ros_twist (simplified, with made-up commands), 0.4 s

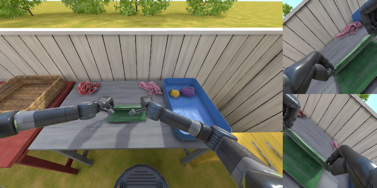R 488 -12 867, 26 6 -96, 94 19 27, 2, tips 15 35 125, 21 51 126, 3 53 126, -13 47 122, -28 49 110. L 489 202 867, 26 -5 -97, -94 20 -26, 0, tips 15 -38 125, 21 -51 126, 2 -48 124, -12 -47 122, -28 -49 109. Base. Head 0 43. Camera 94 1 1387, 70 0 -71, 0 -100 0

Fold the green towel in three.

right_twist: {linear: {x: -0.053, y: -0.001, z: -0.060}, angular: {x: 0.01, y: -0.08, z: 0.00}}
right_gripper: {position: 0.000}
right_thumb: {thumb_x: 0.000, thumb_y: 0.000, thumb_z: 0.000}
right_index: {index_x: 0.000, index_y: 0.000, index_z: 0.000}
right_middle: {middle_x: 0.000, middle_y: 0.000, middle_z: 0.000}
right_ring: {ring_x: 0.000, ring_y: 0.000, ring_z: 0.000}
right_little: {little_x: 0.000, little_y: 0.000, little_z: 0.000}
left_twist: {linear: {x: -0.055, y: 0.000, z: -0.059}, angular: {x: -0.02, y: -0.09, z: -0.01}}
left_gripper: {position: 0.000}
left_thumb: {thumb_x: 0.000, thumb_y: 0.000, thumb_z: 0.000}
left_index: {index_x: 0.000, index_y: 0.000, index_z: 0.000}
left_middle: {middle_x: 0.000, middle_y: 0.000, middle_z: 0.000}
left_ring: {ring_x: 0.000, ring_y: 0.000, ring_z: 0.000}
left_little: {little_x: 0.000, little_y: 0.000, little_z: 0.000}
cmd_vel: {linear: {x: 0.000, y: 0.000}, angular: {z: 0.000}}
head: {pan: 0.00, tilt: 0.00}
